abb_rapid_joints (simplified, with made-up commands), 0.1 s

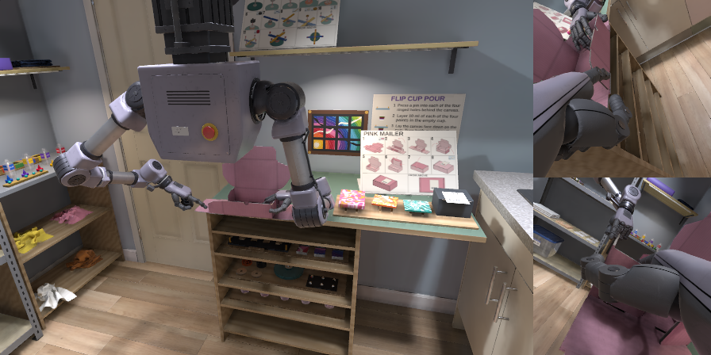R joints -3 11 79 -105 92 83, 324 -99 818, -14 45 -88, 2 89 45, 24, tips 75 65 86, 27 117 119, 5 91 126, -14 87 122, -39 101 104. L joints -34 48 107 -95 55 98, 236 272 831, 1 -5 -100, -28 96 -5, 2, tips 33 -77 90, 30 -143 96, 5 -44 74, -11 -40 66, -27 -37 60. Torso joints 741. Base. Camera -846 -445 1448, 89 29 -36, 29 -96 -4
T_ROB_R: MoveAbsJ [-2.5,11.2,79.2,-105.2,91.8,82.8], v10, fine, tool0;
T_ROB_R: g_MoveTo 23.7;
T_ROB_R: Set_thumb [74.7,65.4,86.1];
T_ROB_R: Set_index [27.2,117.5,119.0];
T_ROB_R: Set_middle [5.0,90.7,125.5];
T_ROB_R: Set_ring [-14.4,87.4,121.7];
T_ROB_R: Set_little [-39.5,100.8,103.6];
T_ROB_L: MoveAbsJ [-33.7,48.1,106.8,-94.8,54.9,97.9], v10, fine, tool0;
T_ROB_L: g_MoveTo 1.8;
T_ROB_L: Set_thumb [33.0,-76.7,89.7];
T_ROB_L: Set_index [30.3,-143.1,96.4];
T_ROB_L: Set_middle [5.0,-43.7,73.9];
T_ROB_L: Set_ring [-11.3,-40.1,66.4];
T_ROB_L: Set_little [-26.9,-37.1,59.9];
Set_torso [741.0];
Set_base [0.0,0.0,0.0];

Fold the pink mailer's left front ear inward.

T_ROB_R: MoveAbsJ [-2.3,10.8,78.4,-106.9,92.3,83.4], v80, fine, tool0;
T_ROB_R: g_MoveTo 19.6;
T_ROB_R: Set_thumb [73.4,66.6,85.5];
T_ROB_R: Set_index [27.2,117.6,119.3];
T_ROB_R: Set_middle [5.0,83.8,125.3];
T_ROB_R: Set_ring [-14.4,85.8,122.6];
T_ROB_R: Set_little [-39.0,99.5,104.5];
T_ROB_L: MoveAbsJ [-33.8,45.1,109.9,-99.9,54.9,103.0], v300, fine, tool0;
T_ROB_L: Set_thumb [33.0,-76.8,90.5];
T_ROB_L: Set_index [30.7,-143.9,95.7];
T_ROB_L: Set_middle [5.0,-43.8,74.0];
T_ROB_L: Set_ring [-11.1,-40.3,65.8];
T_ROB_L: Set_little [-27.6,-37.4,60.4];
